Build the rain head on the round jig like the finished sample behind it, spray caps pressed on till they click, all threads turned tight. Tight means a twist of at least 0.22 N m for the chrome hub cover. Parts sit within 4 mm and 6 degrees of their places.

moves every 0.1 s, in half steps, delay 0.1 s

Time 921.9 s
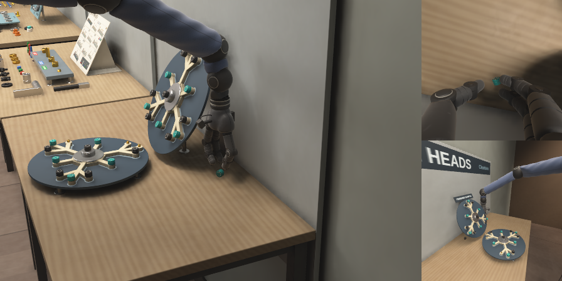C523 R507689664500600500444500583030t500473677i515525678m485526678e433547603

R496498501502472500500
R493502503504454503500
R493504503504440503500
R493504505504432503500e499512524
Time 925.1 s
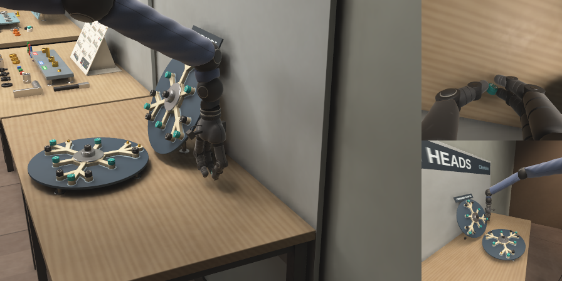C523 R498691648500600501457499590012t500482676i515514676m485520678e429548582

R472498474511576529500
R478506477518558542500
R483508482527540550500
R486508487529530548500
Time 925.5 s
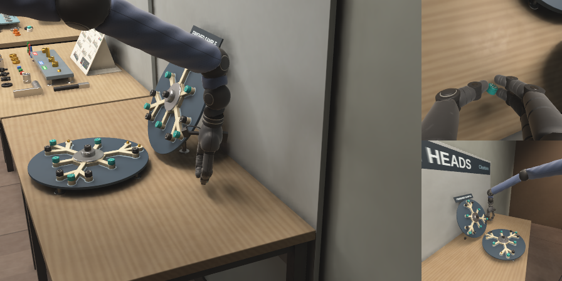C523 R493693643476595518503482598012t500482676i515514676m485520678e428554581

R486506489525522541500
R485504491522520535500e504560584
R485504491520518532500e500564596
R486504489521520530500e496576597
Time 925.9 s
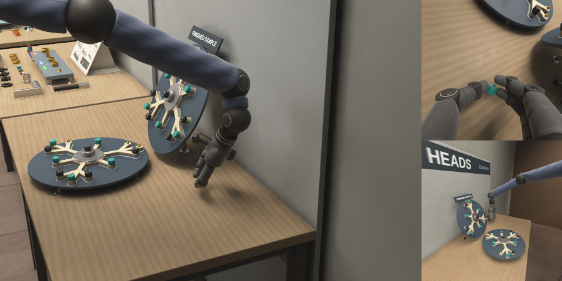C523 R491694642456581538525470592012t500482676i515514676m485520678e429564593

R485504493521520530500e490580584
R483506491520520534500e482584562
R481506492521520537500e475594536
R482504490519518530500e469594514
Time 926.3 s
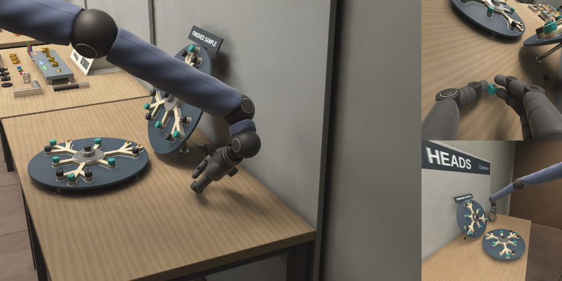C523 R489696641444559558548466581012t500482676i515514676m485520678e426578603

R482504490516514523500e469588504
R485506495511510514500e473572505
R489508496505506507500e478558508
R492506498e482544507
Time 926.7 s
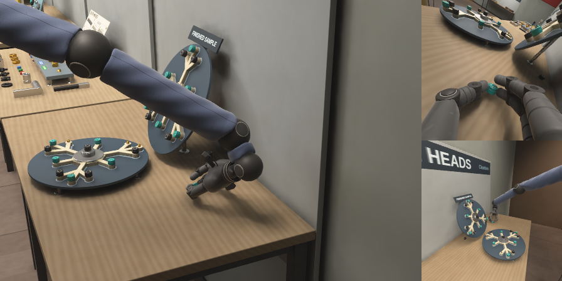C523 R487698640443550565556466576012t500482676i515514676m485520678e423588602

R491504502e486534508
Re488528508
Rt500503499m500492497
hold
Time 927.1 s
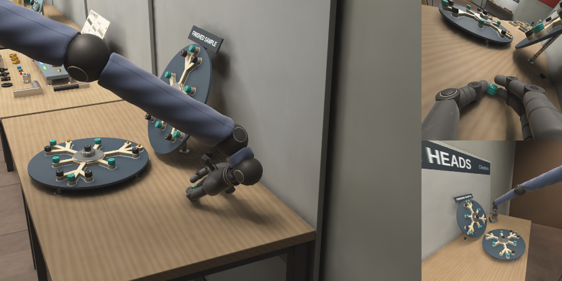C523 R487699640443550565556466575012t500482676i515514676m485520678e422589601

Rm500494498
Rt500501500m500498500
Rt500499500i500501500m500501500
Rt500498500i500502500m500502500
